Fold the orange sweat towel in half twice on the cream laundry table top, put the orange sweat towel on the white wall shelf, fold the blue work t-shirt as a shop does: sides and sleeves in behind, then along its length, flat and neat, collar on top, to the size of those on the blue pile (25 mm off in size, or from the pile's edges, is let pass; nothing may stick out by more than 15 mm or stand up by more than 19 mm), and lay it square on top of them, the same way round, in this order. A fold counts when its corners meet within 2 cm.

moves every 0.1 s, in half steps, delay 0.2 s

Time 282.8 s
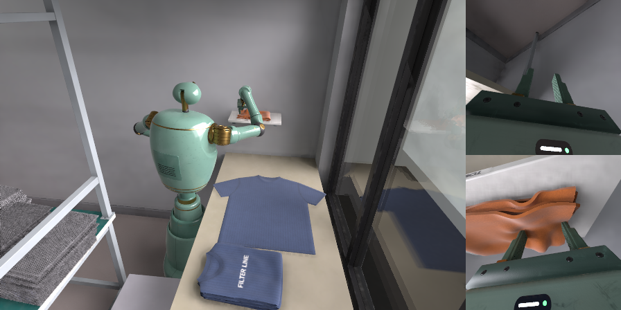C528 R525676738505588547401501510076e543674661 L422766725535591524444500583039e333696715

R498504500
hold
hold
R498498500
R498490500
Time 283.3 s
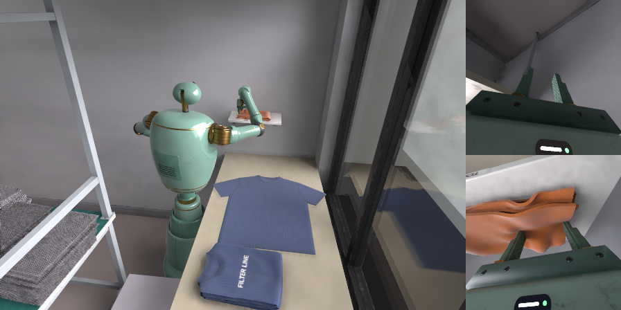C528 R525676738506588547401501510076e542674661 L422766725535591524444500583039e333696715

R500480500
R502472498
R507468495
R513468492
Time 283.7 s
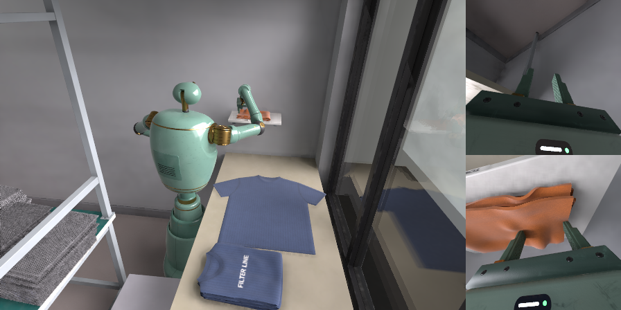C528 R524672738505588547401500510076e543671662 L422766725535591524444500583039e333696715

R519472489
R522478487
R520484487
R517490489
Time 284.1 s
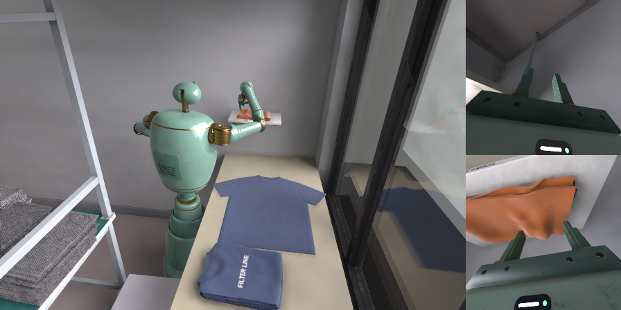C528 R528667736505588547401500510076e545666660 L422766725535591524444500583039e333696715

R507496495
hold
hold
hold
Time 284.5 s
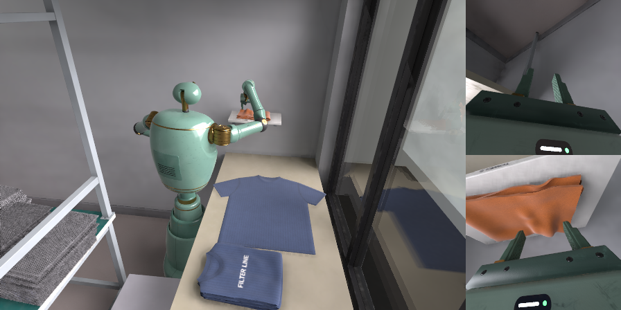C528 R530665735505588547401500510076e546665659 L422766725535591524444500583039e333696715

R499498506
R496498517
R494498527
R493500533500500502500
R493500533
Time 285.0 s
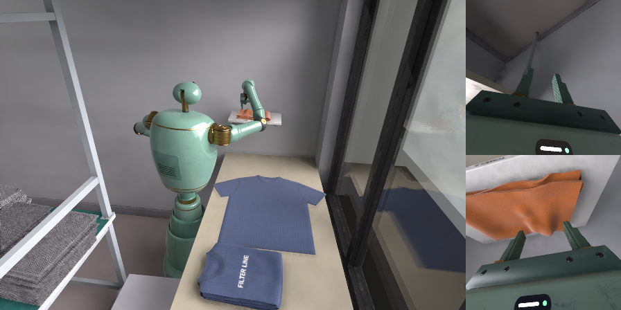C528 R530665739505588546401500510076e544665662 L422766725535591524444500583039e333696715

R496500531
R498504527
R501514520
R502526512
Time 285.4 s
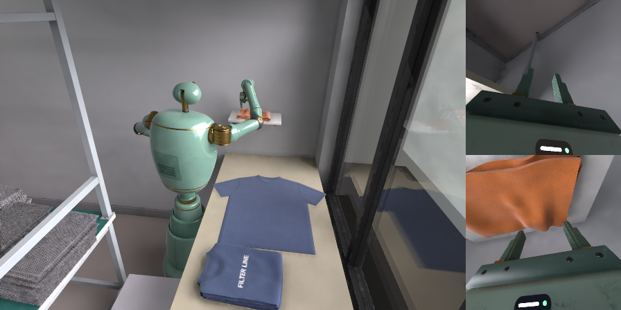C528 R529666745504589546401499510076e539664666 L422766725535591524444500583039e333696715

R501532508
R501528504500502500500
R498520500
R500510498
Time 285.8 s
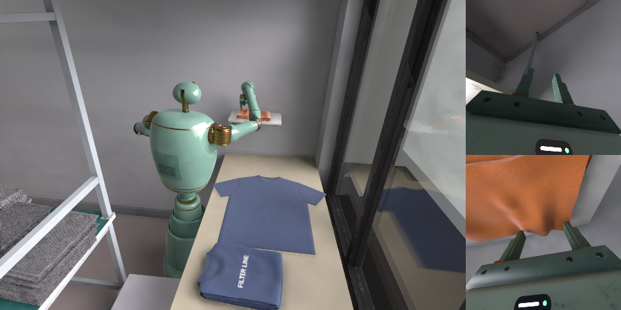C528 R529672748504589546401499511076e538669667 L422766725535591524444500583039e333696715

hold
R500500500
hold
hold
R500500498
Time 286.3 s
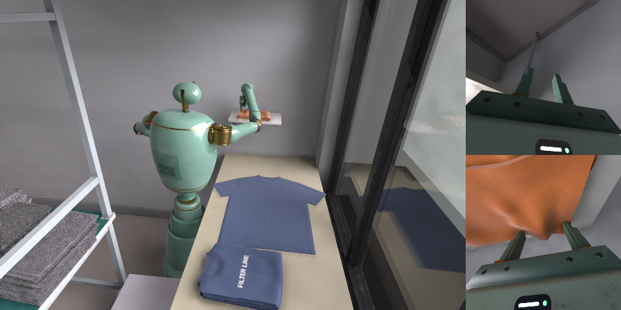C528 R529674748505589546401499511076e538670667 L422766725535591524444500583039e333696715

R500502498
R500504498
R500504500
R500504500
R500504498
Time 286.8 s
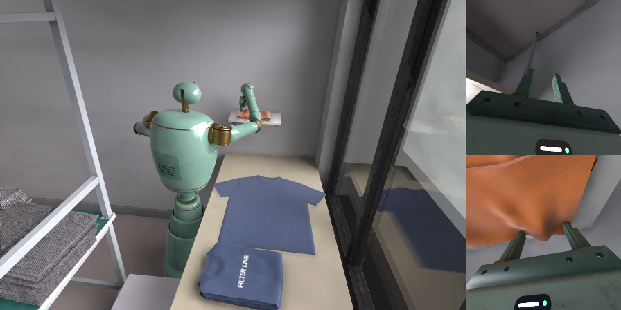C528 R529674748505589546401499511076e538670667 L422766725535591524444500583039e333696715

R500504498
R500504500
R500504500
hold
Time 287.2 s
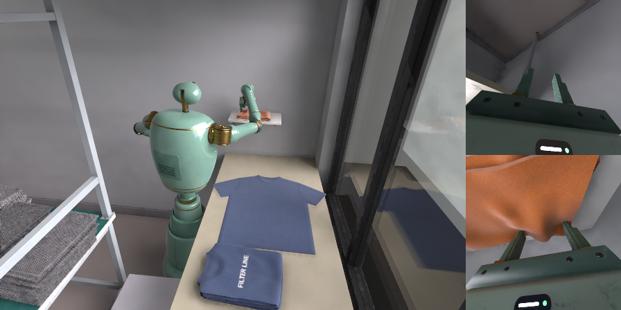C528 R529675748505589546401499511076e538671666 L422766725535591524444500583039e333696715

hold
R500500498500500500503
hold
R498502500
R496502501
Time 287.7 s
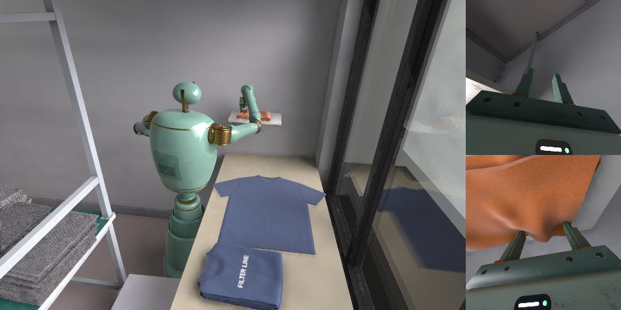C528 R529675748505588546401499511079e538671666 L422766725535591524444500583039e333696715

R496502501500500500505
R496502501
R496504499
R496504499
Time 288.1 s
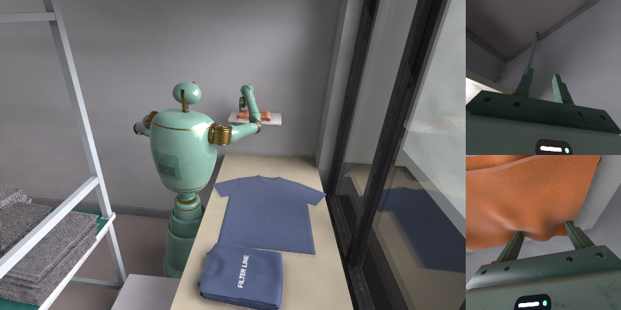C528 R528676748505588546401499511084e538671666 L422766725535591524444500583039e333696715

R496504501500498500505
hold
R496502501500500500503
R496504501
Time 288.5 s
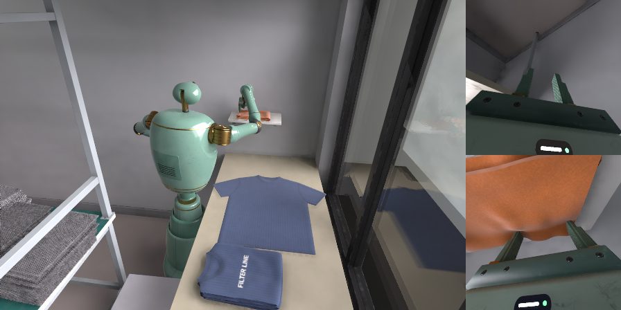C528 R528676748505588547401500511089e538672666 L422766725535591524444500583039e333696715

R496504501498500500503
R496504501
R496504501
hold
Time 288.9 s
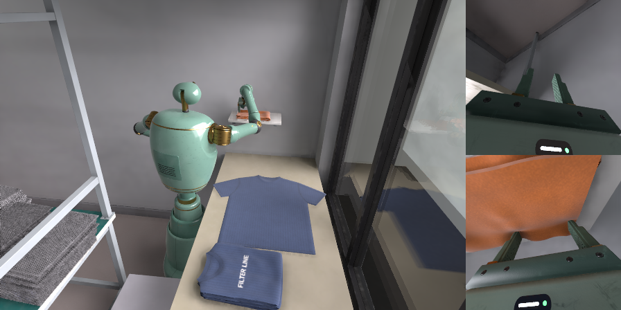C528 R527676748505589546401500511094e537671667 L422766725535591524444500583039e333696715

hold
hold
R498494498
R498482498500500502497
R500470498
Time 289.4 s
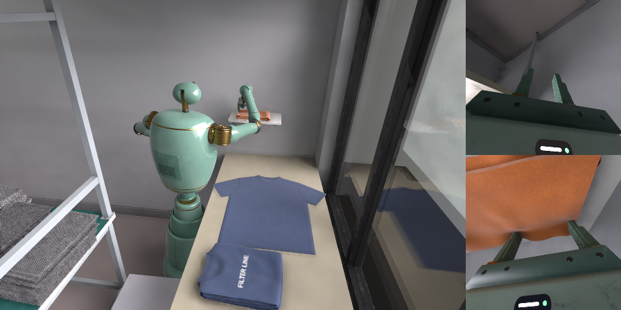C528 R527676748505589546401500511094e537671667 L422766725535591524444500583039e333696715

R499462492502500500496
R497460482502500500497
R496464472500500500495
R494466458
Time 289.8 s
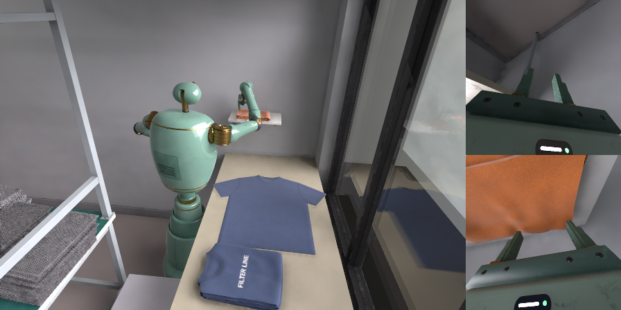C528 R527669746505588547401499511088e539666666 L422766725535591524444500583039e333696715

R494472446500500500496
R493478440
R494486442e531488465
R493492453e524490472
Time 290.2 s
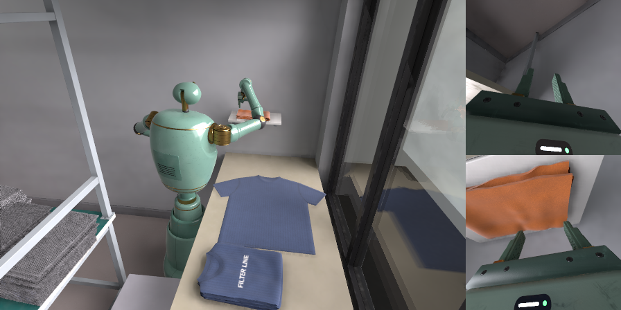C528 R525663736505588548401499511078e545662660 L422766725535591524444500583039e333696715

R495498464e519494477
R497500480
R499500492498500500497
R500500498
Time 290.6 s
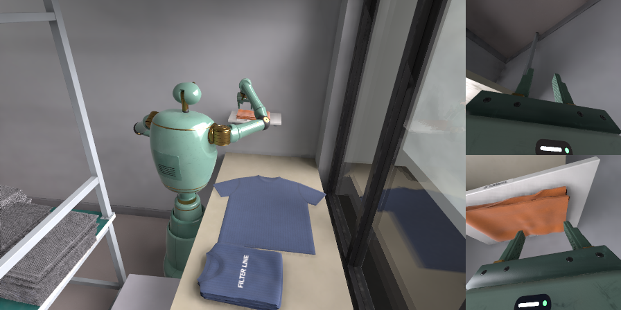C528 R524662728505588547401499511078e549661655 L422766725535591524444500583039e333696715

hold
hold
hold
R493500495496500501495
R489500492490500501483
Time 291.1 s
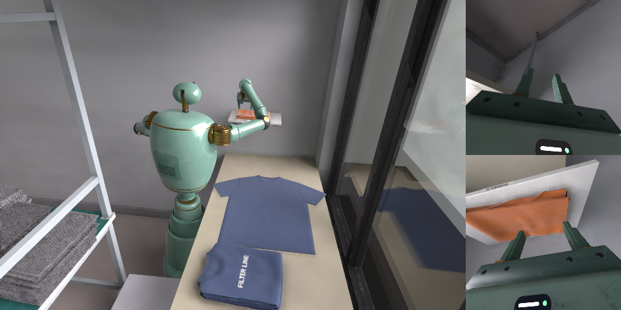C528 R524662728505588547401499511075e550660655 L422766725535591524444500583039e333696715

R482502486486500502500
R475506483480498503484
R471510482474498502500e492450501
R469512480472500502484e488444504
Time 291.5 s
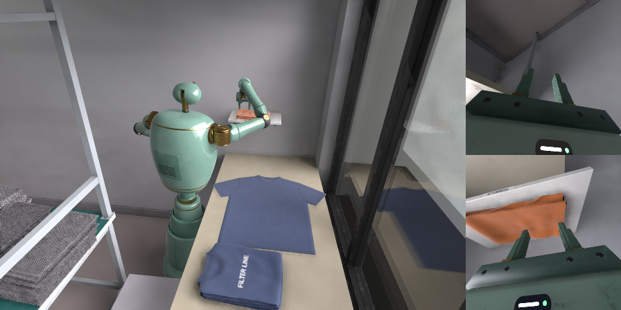C528 R521662726504592539401499511044e549655655 L422766725535591524444500583039e333696715

R471514480470500504500e486450504
R475518483470500504484e483458509
R480518487472500504500e479460509 Le502494500
R482520486472500504490e479468511
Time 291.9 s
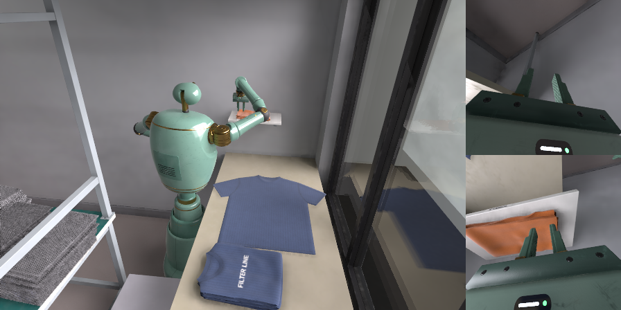C528 R515665722502598519401500511012e546644656 L422766725535591524444500583039e333696715

R486522490476500503500e480478515
R489524496482500501500e486494512
R492528497490500501500
R494530499
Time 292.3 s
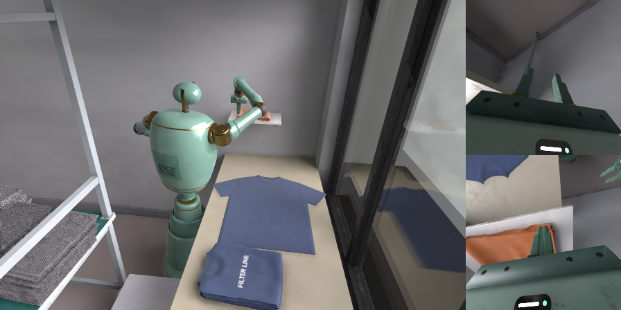C528 R512670720499600500401500511000e542639659 L422766725535591524444500583039e333696716

R496526501
R498518502
R498510502
R500502500
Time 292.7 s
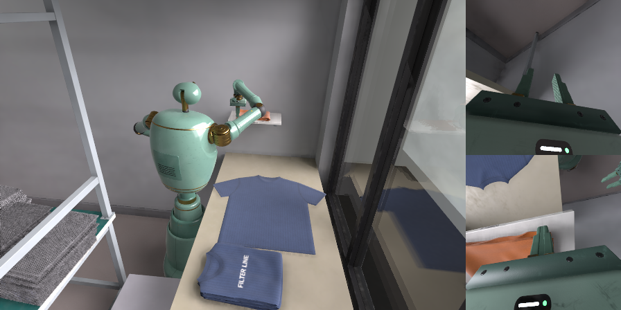C528 R511676720499600497401499511000e542643660 L422766725535591524444500583039e333696716

hold
hold
R500502500
R500506502
R500508502
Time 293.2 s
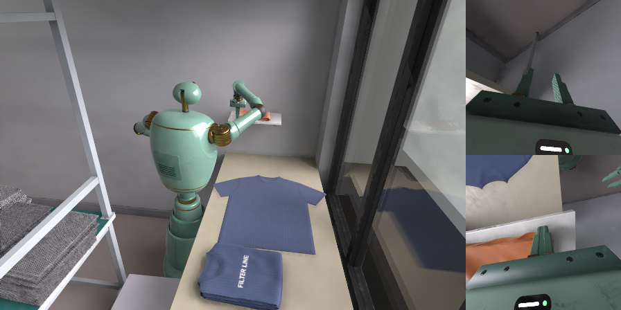C528 R511677720499600497401499511000e542643660 L422766725535591524444500583039e333696716

R500506500
R500506500
R500508502
R500508502
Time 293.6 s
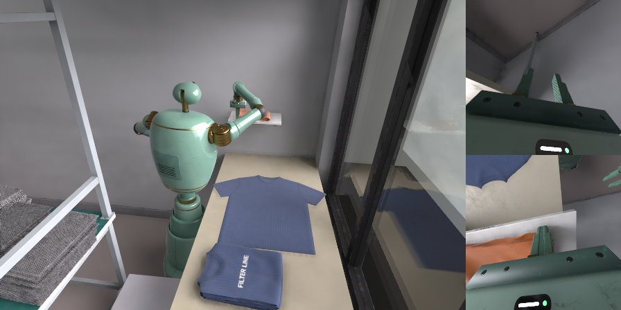C528 R511679721499600497401499511000e543644660 L422766725535591524444500583039e333696716

R500508502
hold
hold
hold
R500506500
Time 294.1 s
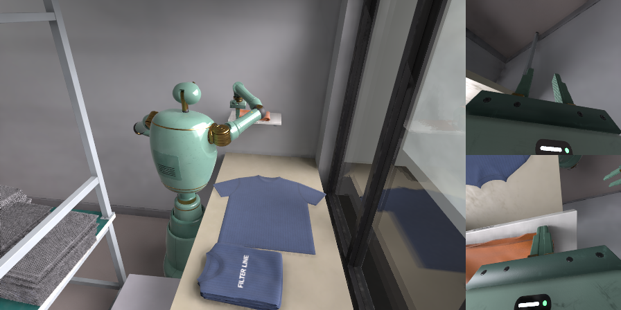C528 R511679721499600497401499511000e542645660 L422766725535591524444500583039e333696716

R500504500
R500502500
hold
hold
R500502500
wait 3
R500502500
R498502502
hold
R496502503
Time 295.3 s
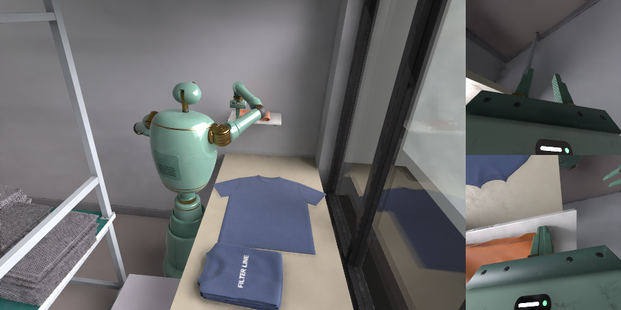C528 R511679721499600497401499511000e542645661 L422766725535591524444500583039e333696716

R496502503
R496502503
R496502503
R494502503
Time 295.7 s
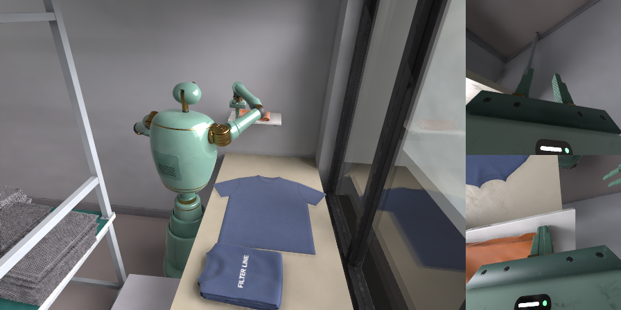C528 R510679722499600497401499511000e542644661 L422766725535591524444500583039e333696716

R494502503
R496502503
R496502503
hold
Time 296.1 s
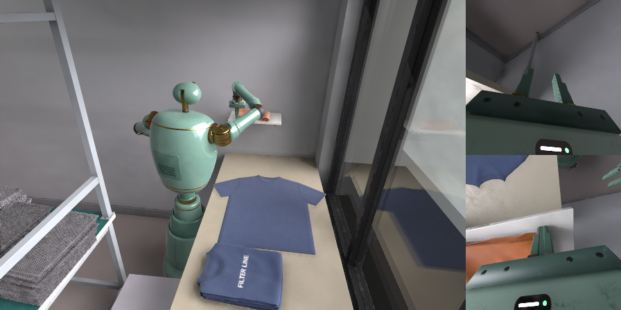C528 R509679723499600497401499511000e541644662 L422766725535591524444500583039e333696716

hold
hold
R500494498498498500500
R499488494498498498500
R500480488
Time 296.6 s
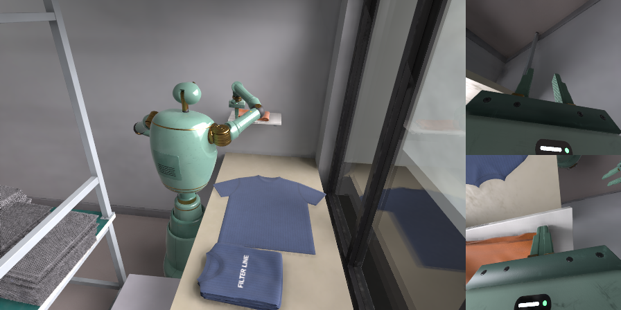C528 R509679723499600497401499511000e540644662 L422766725535591524444500583039e333696716

R501474480
R503472479506500499500
R508472485514500500500
R516472488522500499500
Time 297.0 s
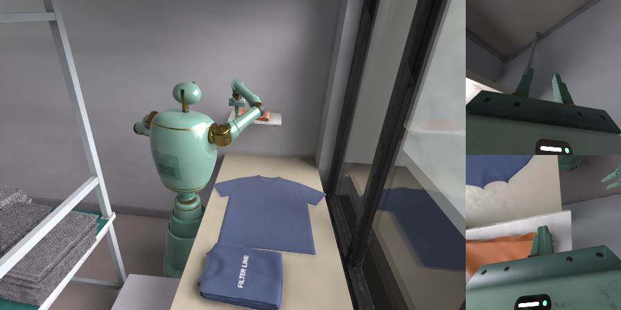C528 R509674720500600498401500510000e542640659 L422766725535591524444500583039e333696716

R525474490526500496500
R533478491526500496500
R539480492526500498500
R544482496524500499500e532528467
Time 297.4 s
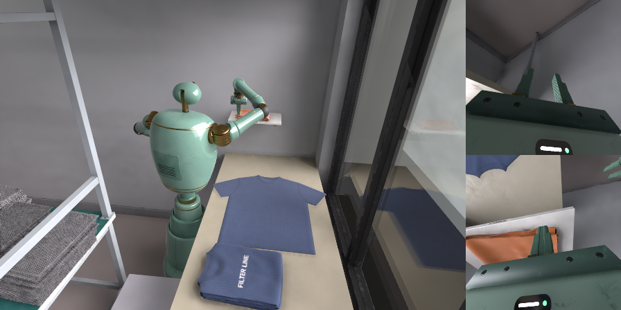C528 R514668718502599516401500510000e549642652 L422766725535591524444500583039e333696716

R542486496520500497500e524530470
R534492499516500498500
R524494499510500499500
R512498498504500499500
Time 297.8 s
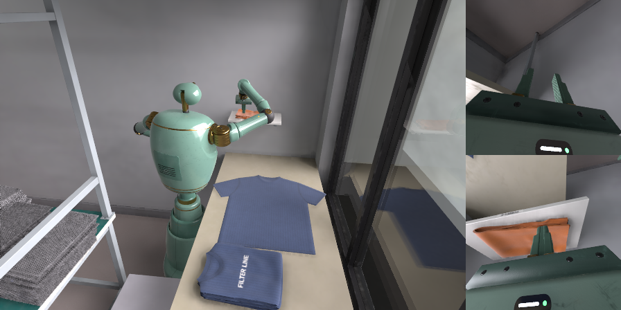C528 R523665717503595531401500510000e554647645 L422766725535591524444500583039e333697716

hold
hold
hold
hold
R500500498496502501511
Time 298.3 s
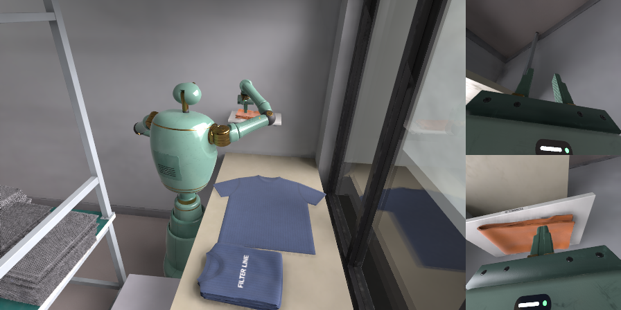C528 R525665717504594533401500510000e555648644 L422766725535591524444500583039e333697716

R499504496492502501533
R497508494486502502500
R499512492482504503530
R501514492478504503500
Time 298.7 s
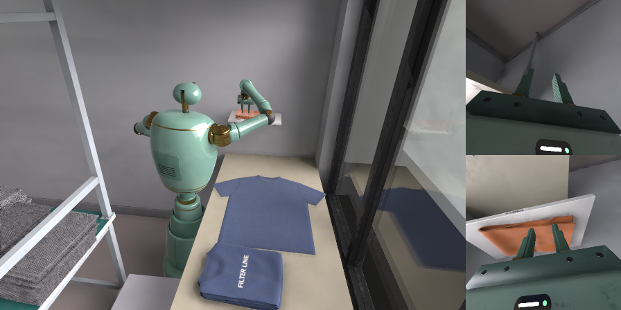C528 R525667716503597526401500512047e554647645 L422766725535591524444500583039e333697716

R499518492474504504531
R499520492472506504500
R499522492472506504518
R499524492478504503500
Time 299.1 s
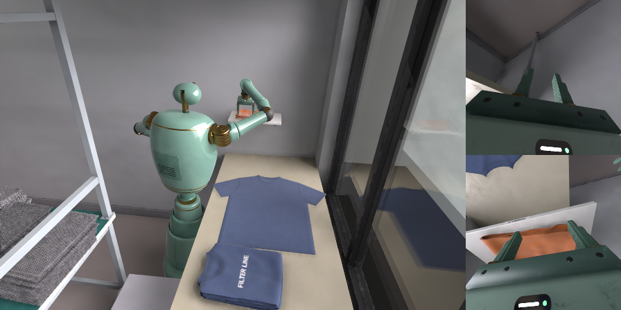C528 R525670715501600509401500515093e551642648 L422766725535591524444500583039e333697716

R499524494484502502500
R499524496490502501500
R500524500
R500520500
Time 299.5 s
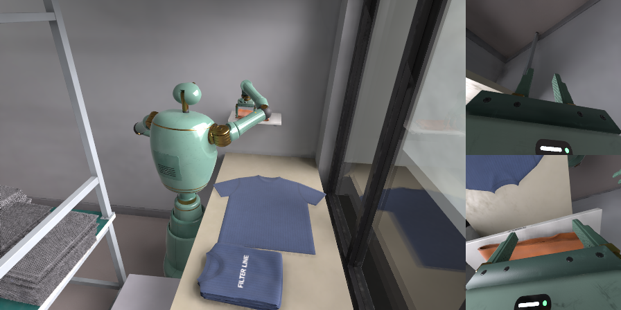C528 R524676714499600496402500518110e549642651 L422766725535591524444500583039e333697716

R500514500
hold
hold
hold
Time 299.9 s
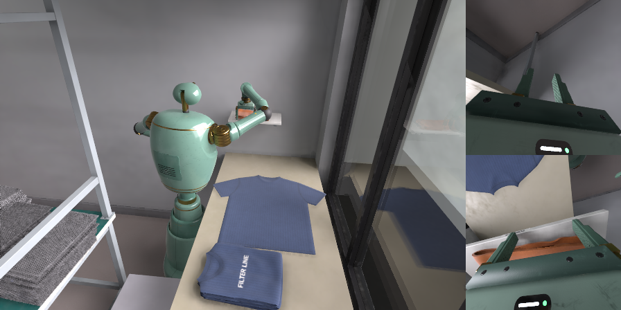C528 R524679714499600496402500518110e550644651 L422766725535591524444500583039e333697716

R500500502
R501500504
R501500508
R500498512
R500498514
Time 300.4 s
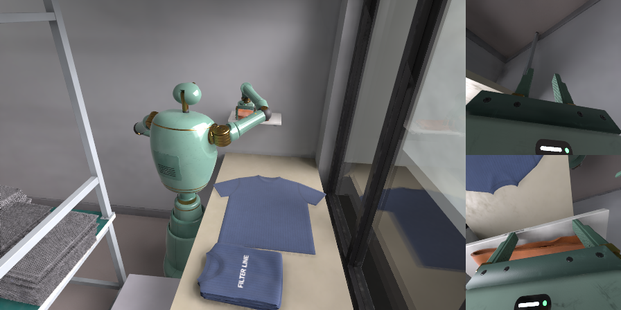C528 R525679715499600496402500518110e549644652 L422766725535591524444500583039e333697716

R500500516
R502500516
R502500516
R500498516e490508514
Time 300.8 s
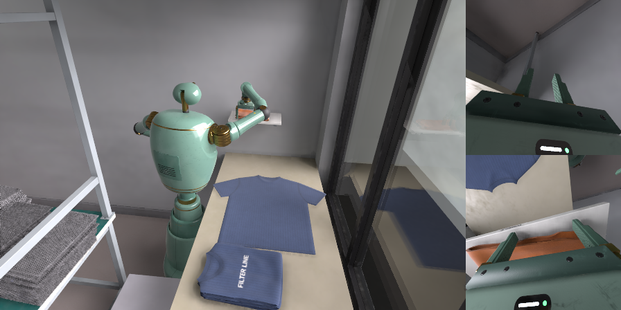C528 R525679718499600496402500518110e547644655 L422766725535591524444500583039e333697716

R500498516
R500500516
R502500516
R502498516
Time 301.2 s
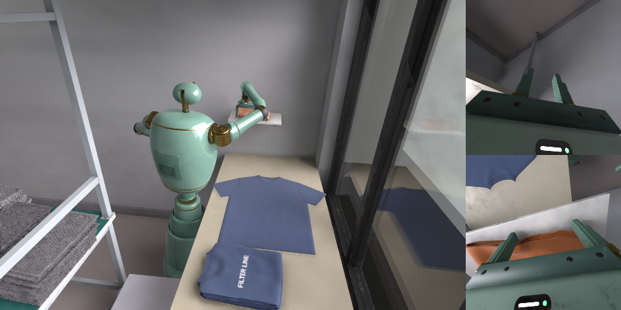C528 R525679722499600496402500518110e545645658 L422766725535591524444500583039e333696716

R502498512
R501500508
R501500506
hold
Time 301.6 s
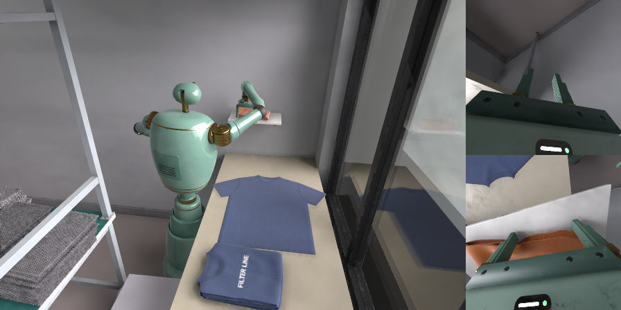C528 R526679725499600496402500518110e543645660 L422766725535591524444500583039e333696716

hold
hold
R500498502
R501498504500502500500
R499498504500504500500
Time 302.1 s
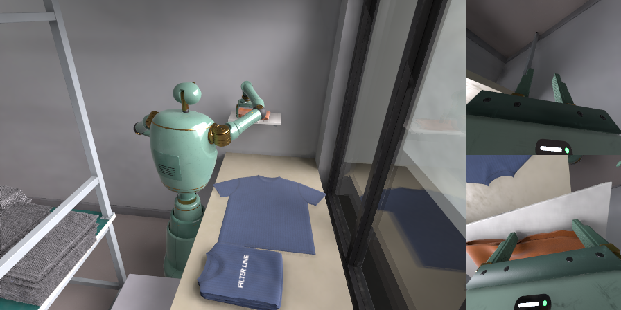C528 R526679726499600496402500518110e543645660 L422766725535591524444500583039e333696716

R499500504500506500500
R501500504
R501500504500504498500
R501498506500506498500
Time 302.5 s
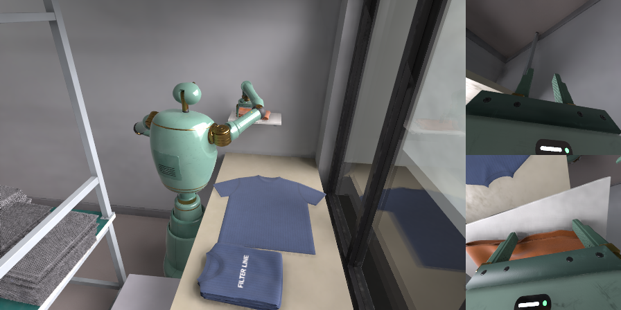C528 R526679727499600496402500521110e542645661 L422766725535591524444500583039e333696716

hold
R500500502502502500500
hold
hold
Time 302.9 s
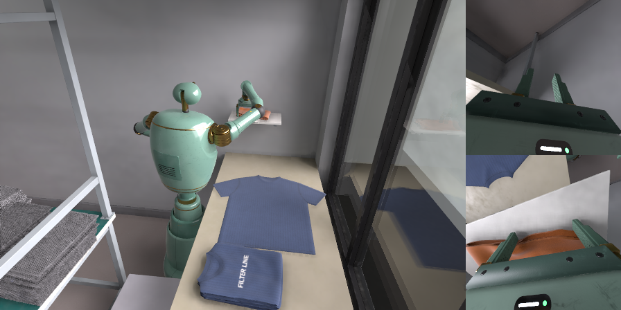C528 R526679728500600496403501524110e541645662 L422766725535591524444500583039e333696716

hold
R497498494
R496498486
R497498478
R496498474
